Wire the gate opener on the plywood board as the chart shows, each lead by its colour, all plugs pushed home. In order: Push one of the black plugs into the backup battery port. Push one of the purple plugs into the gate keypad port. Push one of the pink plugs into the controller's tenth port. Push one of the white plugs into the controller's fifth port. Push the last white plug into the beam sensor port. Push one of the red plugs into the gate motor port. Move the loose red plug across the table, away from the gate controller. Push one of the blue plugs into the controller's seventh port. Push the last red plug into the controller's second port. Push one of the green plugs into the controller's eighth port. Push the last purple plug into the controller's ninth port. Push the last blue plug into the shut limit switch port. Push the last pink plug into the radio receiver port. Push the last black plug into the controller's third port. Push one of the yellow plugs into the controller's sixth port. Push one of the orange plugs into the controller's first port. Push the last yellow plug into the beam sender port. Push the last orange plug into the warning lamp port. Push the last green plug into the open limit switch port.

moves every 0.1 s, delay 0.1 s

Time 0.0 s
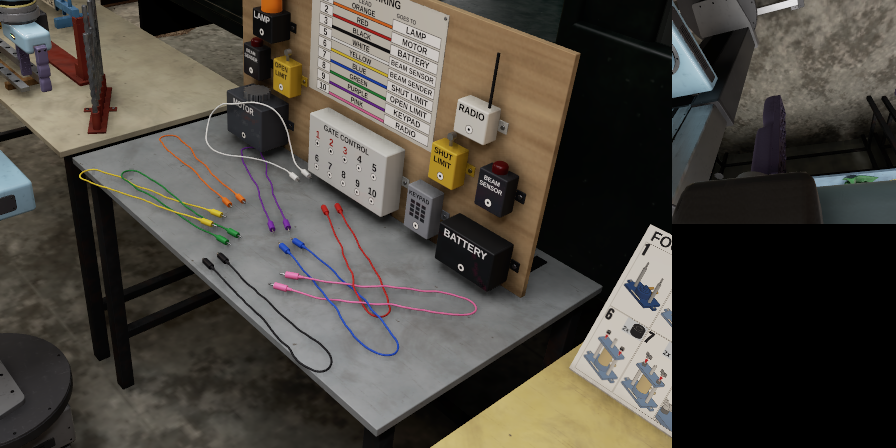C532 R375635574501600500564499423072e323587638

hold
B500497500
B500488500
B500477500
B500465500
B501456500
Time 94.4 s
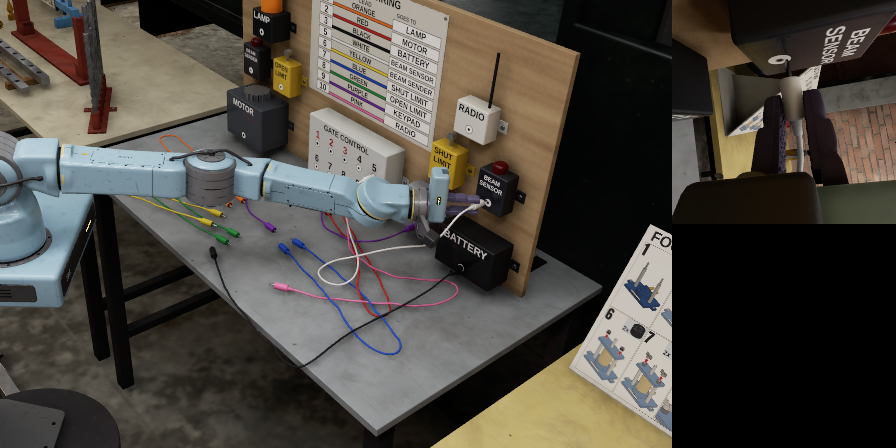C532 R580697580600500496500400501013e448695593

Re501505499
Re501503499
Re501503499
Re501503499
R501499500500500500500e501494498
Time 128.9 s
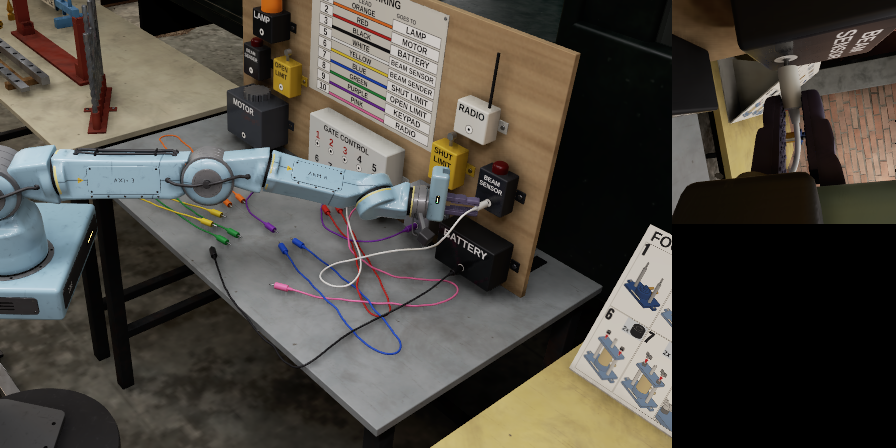C532 R581698580599501485501400499012e449691587

R502500505500497500500
R502500506500496500500
hold
R501500507499497500500
hold
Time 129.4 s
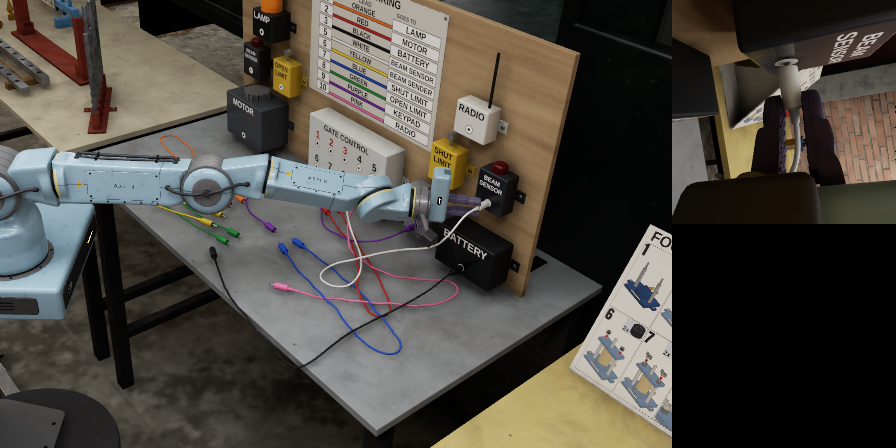C532 R581698581599500489500400499012e449693585

R501500505500498500500
hold
hold
R500500502
R500500499500500500510
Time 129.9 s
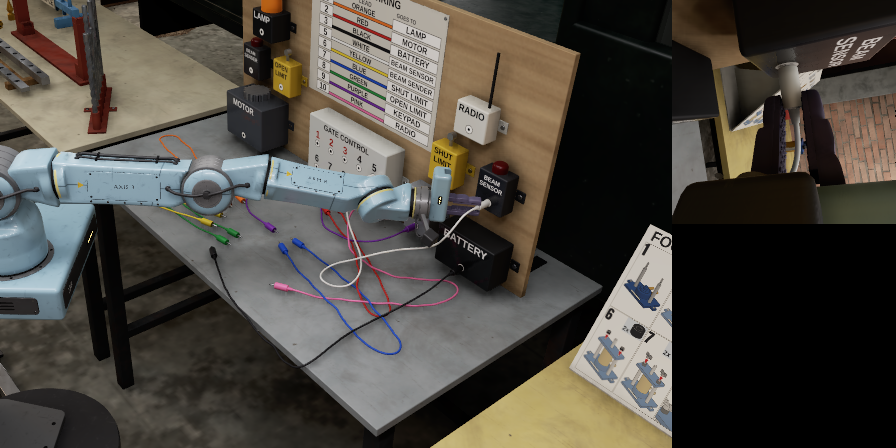C532 R581698581599500490500400499012e449693585

R500500499500500500505
hold
hold
hold
hold
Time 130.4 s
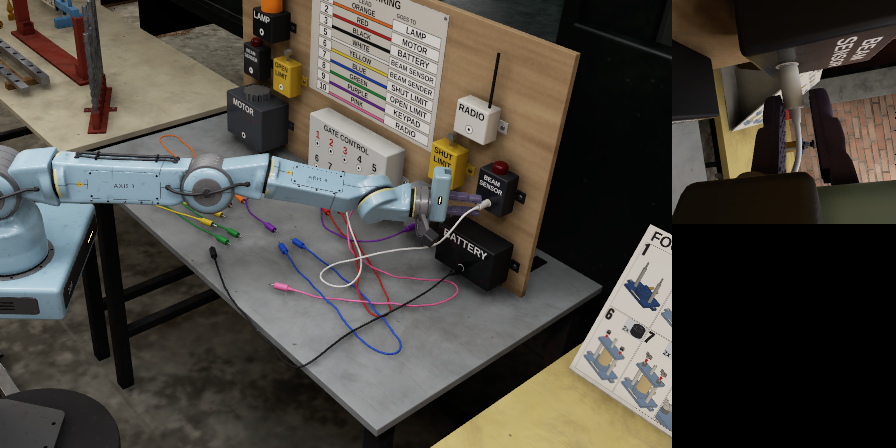C532 R581698581600500490500400499017e449693585

R500501499
R499501499500501500500
R499500499
R498499500
R498500499
hold
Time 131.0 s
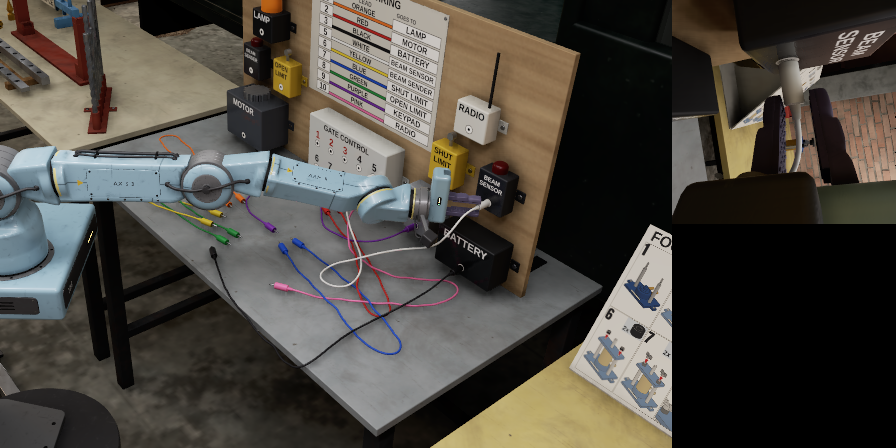C532 R581698580599500489500400499017e449688585

hold
hold
R500499499500500500483
hold
hold
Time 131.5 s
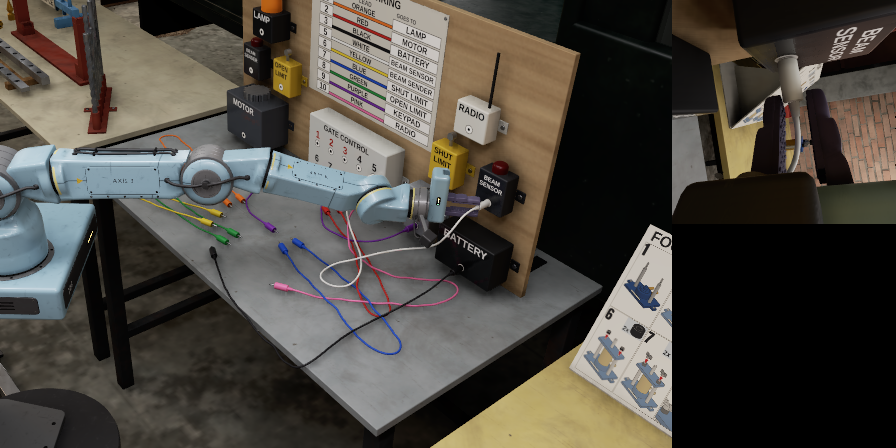C532 R581698580599500489500400499013e449688585

hold
hold
R500500500
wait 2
R500500501
R501500502
R501500504
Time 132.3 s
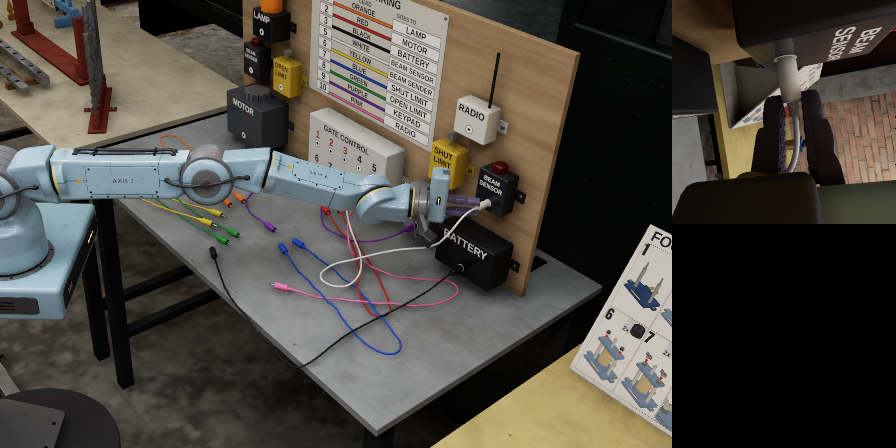C532 R581698580599500489500400499012e449689585

R501500505500499500500
R501500506
R501500507
R502500508500498500500
hold
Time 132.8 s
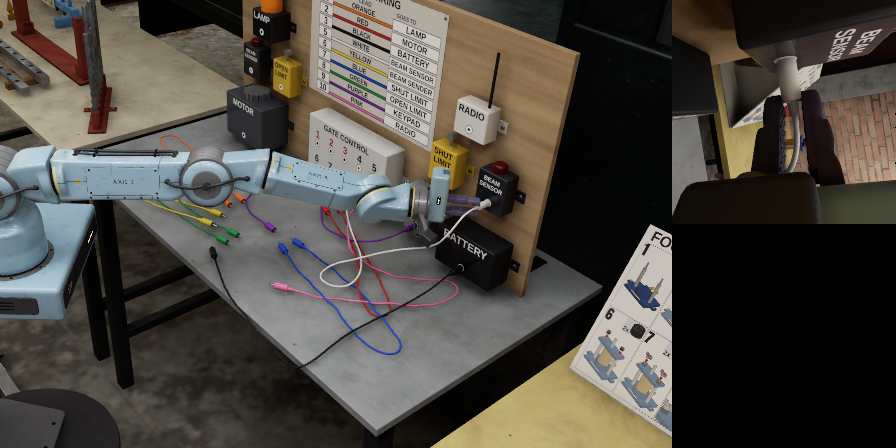C532 R581698580599500489500400499012e449690586

R502500507
hold
R502500508499498500500
hold
hold
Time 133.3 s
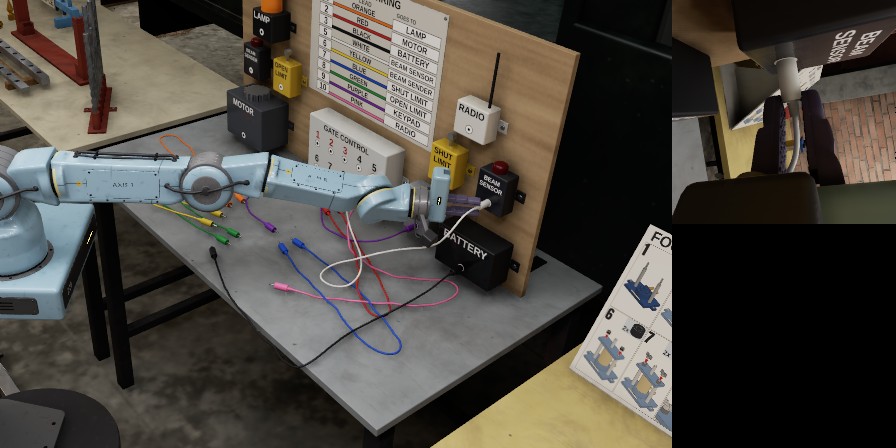C532 R581698580599500490500400499012e449692585

R501500504500499501500
R500500501500500501500
R499500500
R500500499
hold
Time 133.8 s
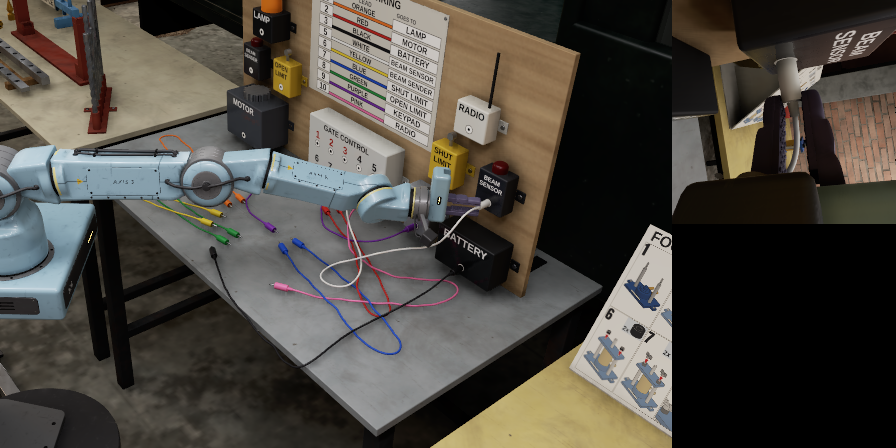C532 R581698580599501490501400499012e449689585

R500500500500500500512
hold
hold
hold
hold
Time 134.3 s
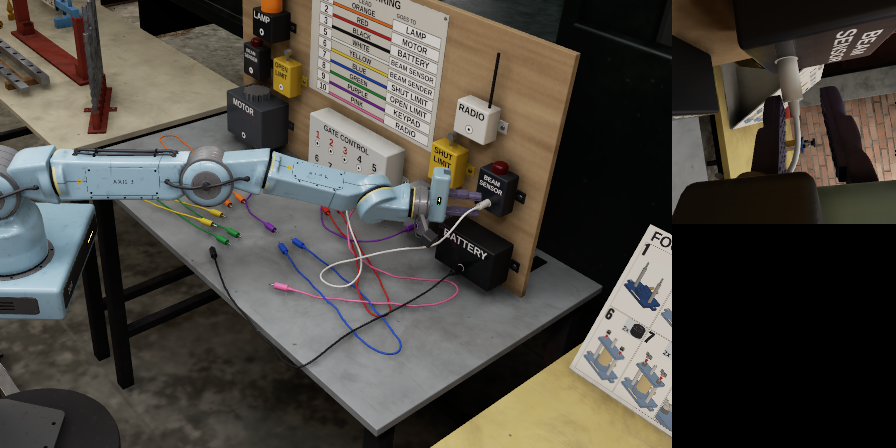C532 R581698580599501490501400499024e449689585

R499500500e498496506
R497501501e500490508
R494501503500502500500e497481510
R489501500502506501500
R481500500505510504500
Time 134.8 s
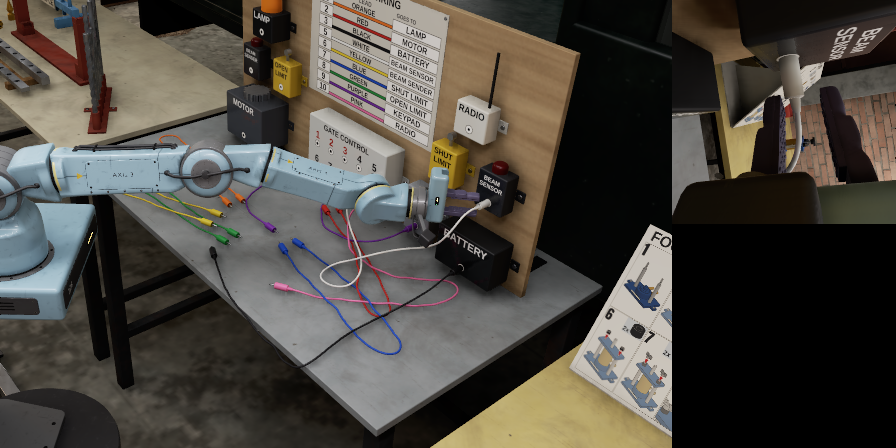C532 R579698581599501487501400498024e448681590

R474499498507514506500
R471498496510515508500e486457522
R472499495512515510500e487461509
R472499495514516511500e488465499
R472501498515516513500e489469494
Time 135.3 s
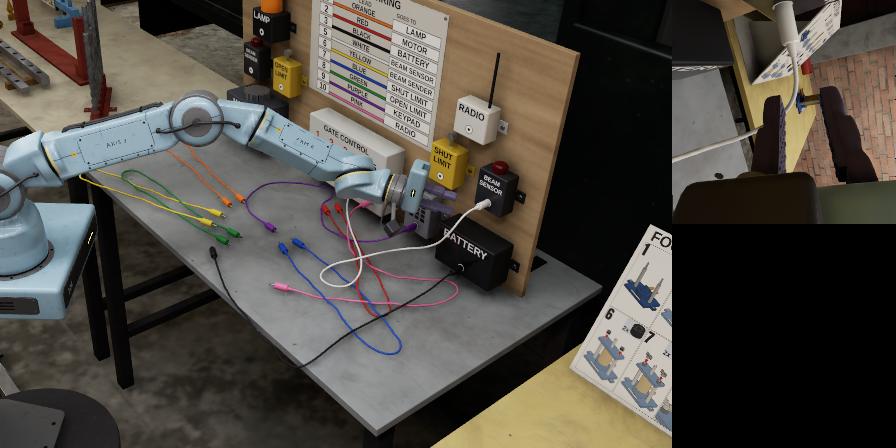C532 R565698579592518465511403479024e441659598

R471502499517515514500
R467503505519513515500
R463505514522510517500
R462506522524504519500
R462507526524497521500
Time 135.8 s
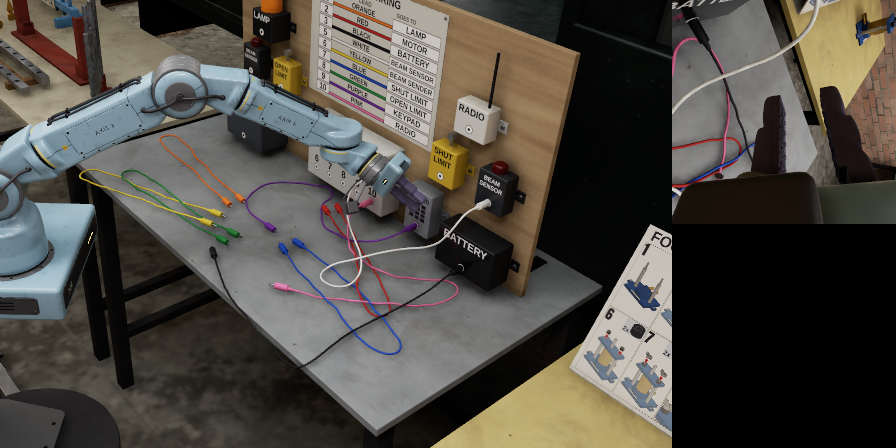C532 R547699583573555459526423442024e434642591

R463507529524493522500
R464507532522491522500
R463507535519487521500
R460507539517483520500
R458508541513479516500e498500474
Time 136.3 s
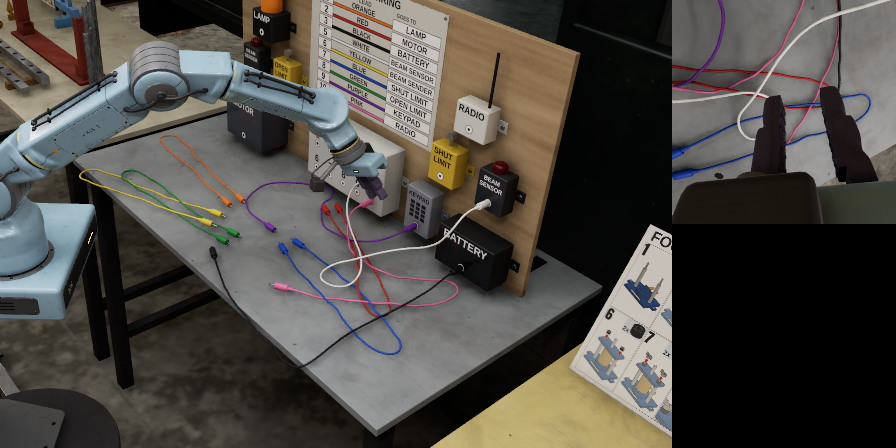C532 R527703601547588498560466427024e429635575

R459510544509475512500
R459513546507473510500
R463517546505473509509
R472524546504473510500
R481531545503475509500
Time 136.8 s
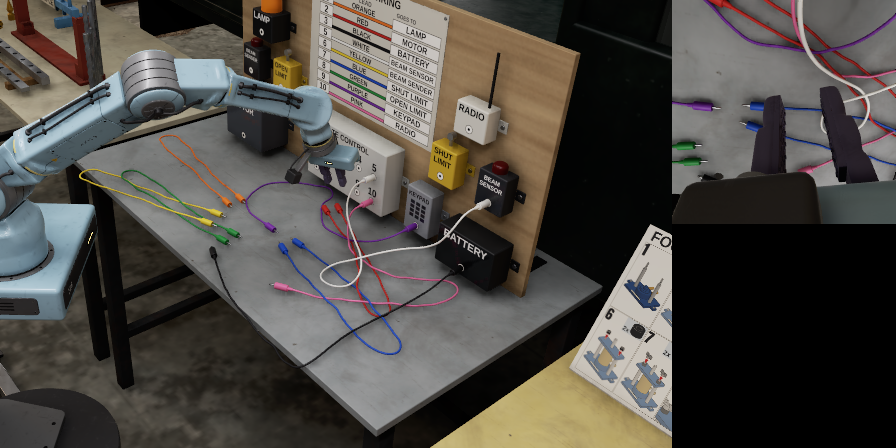C532 R506711625521594526592490461031e432640570

R490536540503482507500
R495536533502489504500
R499529522501495502500
R500519512
R501509504
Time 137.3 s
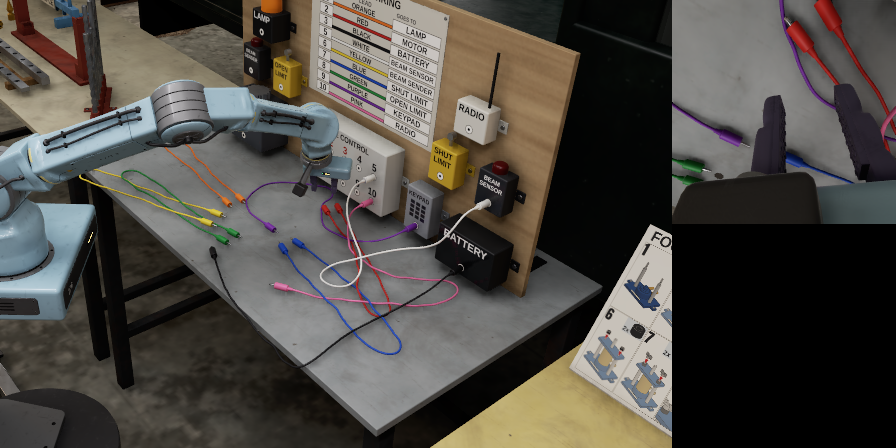C532 R502728643505594532599500484033e440654579

R501503501
hold
hold
R502505504501497500491
R503511509502493499500
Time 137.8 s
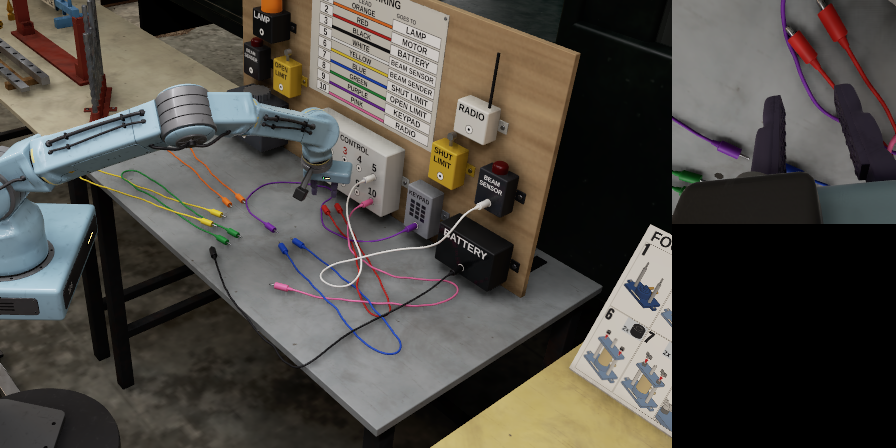C532 R503730644505594533599500485033e441655579

R505520513505489500500
R505524514506486500500
R505525510505489500500
R503521505
R502515501501499500500
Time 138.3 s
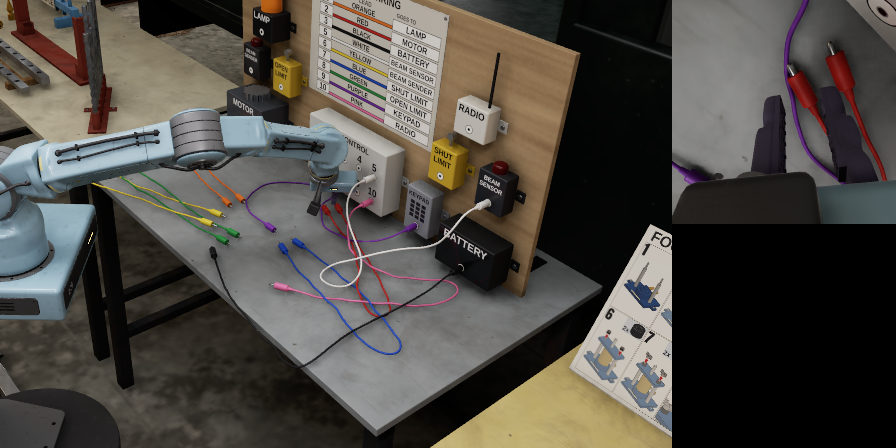C532 R505741650498592540600500504024e446669581

R501510500
R500504499
hold
hold
R500500500500500500476
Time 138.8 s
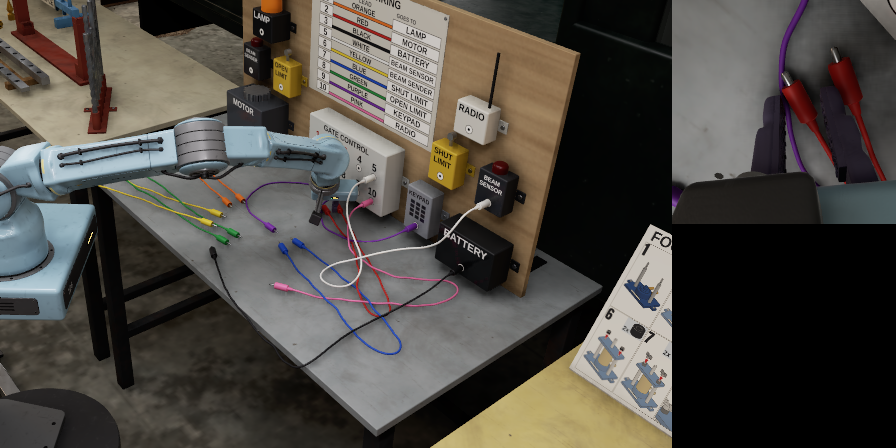C532 R506745650498591541600500504024e446671581

hold
hold
hold
hold
hold
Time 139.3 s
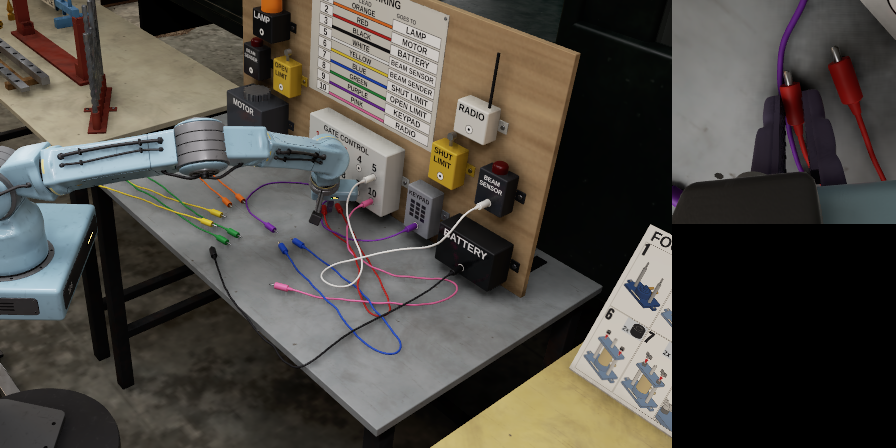C532 R506745650498591541600500504012e446671581

hold
hold
R498492499
R495483499e497488493
R483474508500503500500e493476493
R470472520500506500500
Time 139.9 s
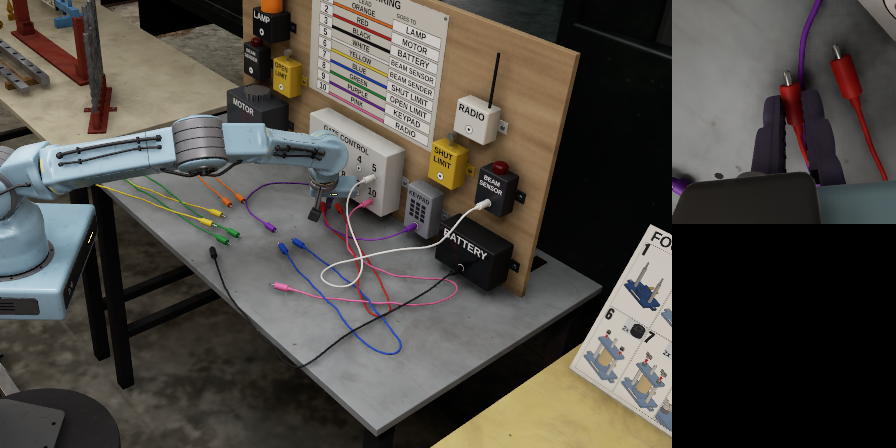C532 R504740650499591541600500503012e445665579

R460477531500512500500
R457485536500518500500
R455491539499520500500
R456494540499521500500
R456496541500522500500
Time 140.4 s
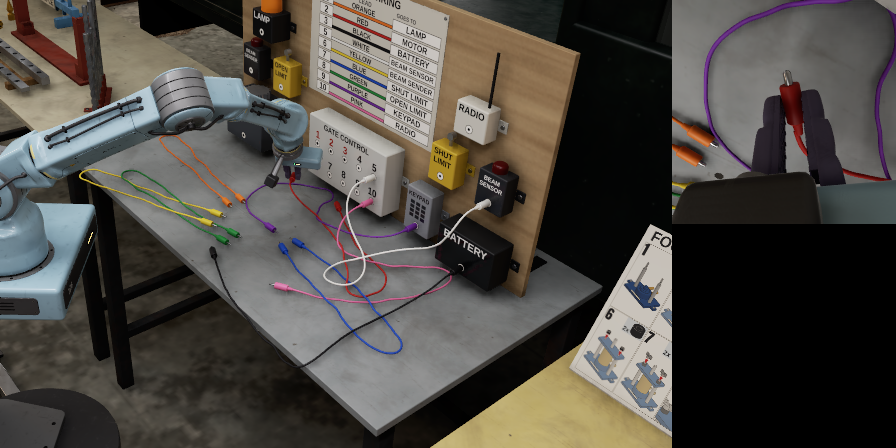C532 R482730669510591539597500475012e434643593

R458498540500521500500
R461499538500520500500
R462500538499519500500
R465500538499519500500
R467500540500519500500e462495551
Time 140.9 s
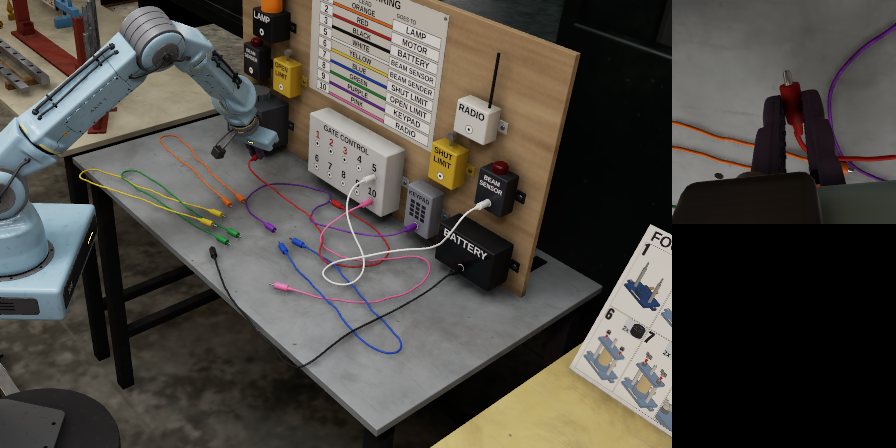C532 R460730691524591533581500441012e414630624

R471501542500517500500e467503546
R478504543500513500500e474511542
R486505540500508500500e484516533
R497505527e496516520
R504504514500501500500e502512509
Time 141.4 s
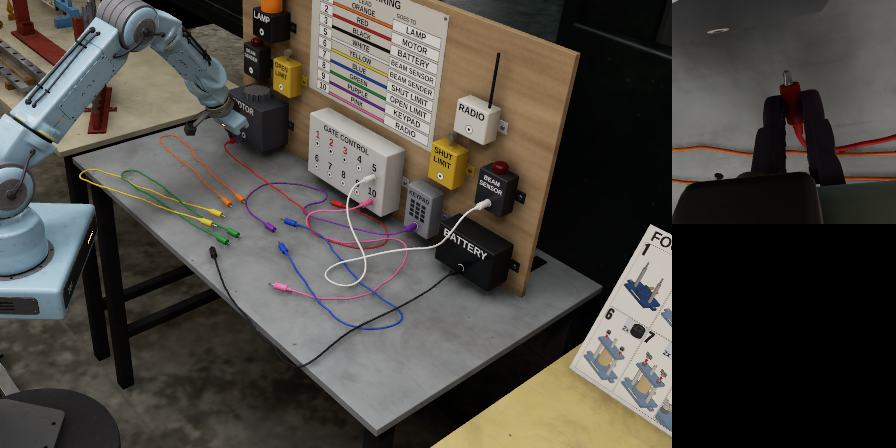C532 R448731713531591526564500423012e403636643

R503502506e503505503
R500500502e501501501
hold
hold
hold
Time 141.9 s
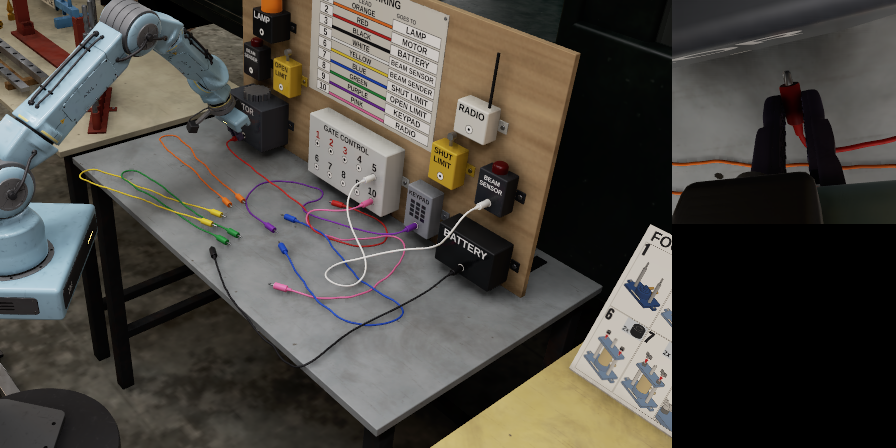C532 R450732716531591526564500423012e404637644

hold
hold
R498502504500500499500
R497505509
R495508514
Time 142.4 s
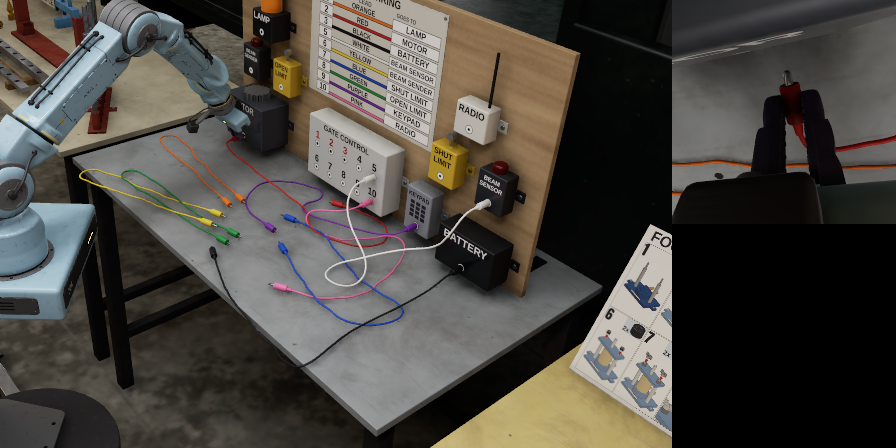C532 R449733717532591526564500423012e403638646

R496509516501500499500
R496508515
R498505511
R501503508
R504501506
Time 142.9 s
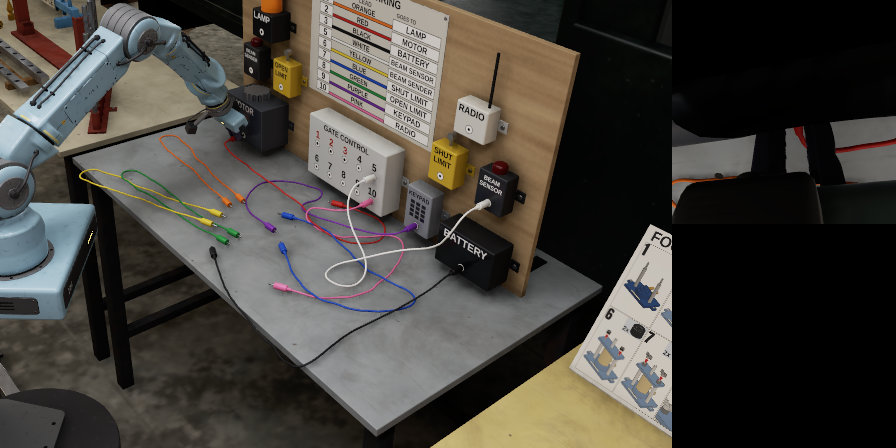C532 R448737724532591527564500423012e402644651

R505500504
hold
R503501503
R503501502
hold
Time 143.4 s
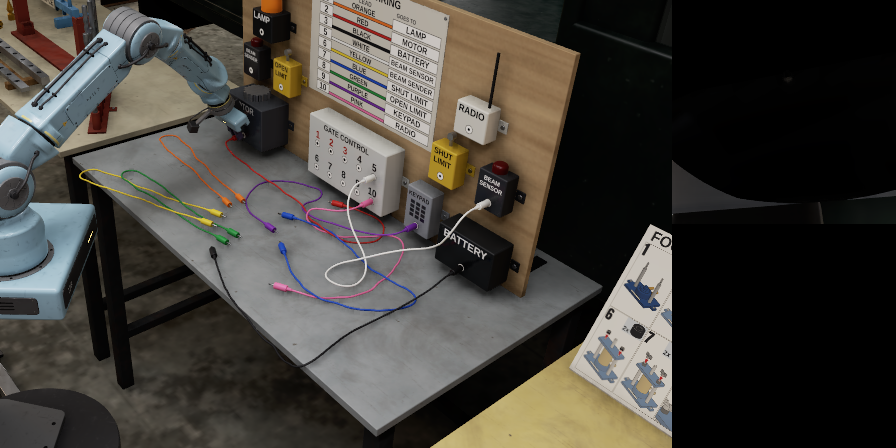C532 R449736725532591526564500423012e403645651

hold
R504501503
hold
R504501503
hold
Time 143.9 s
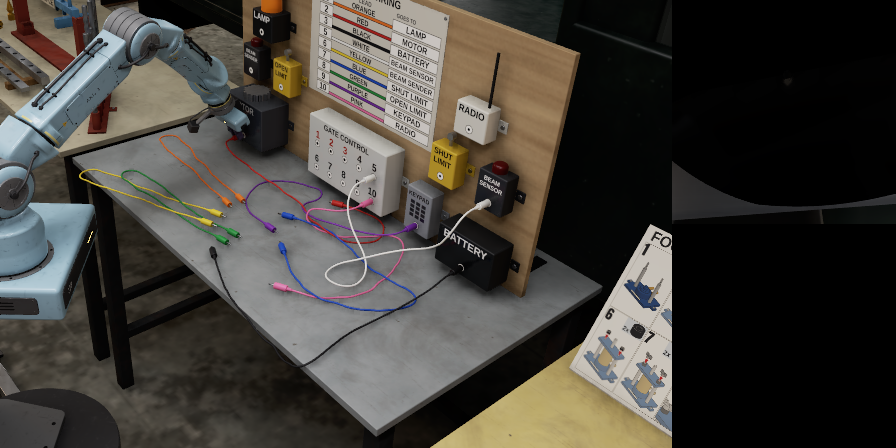C532 R449736725532591526564500423012e403645651

R504501503
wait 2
R505501504
R506501505
R507501505
R506501504
R507501506
